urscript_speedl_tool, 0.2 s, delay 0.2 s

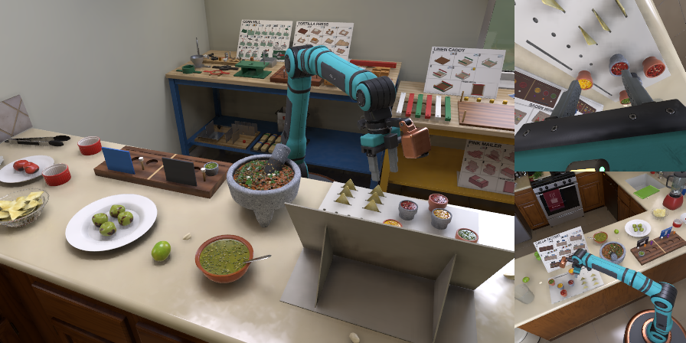R 336 584 892, 17 95 -25, 83 0 56, 66. Base. Camera 738, -3 54 84, 100 5 0

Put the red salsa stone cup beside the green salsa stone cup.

speedl(in_tool([-0.031, 0.045, 0.130, 0.00, 0.00, 0.00]), a=5)
rq_move(102)
set_base([0.000, 0.000, 0.00])
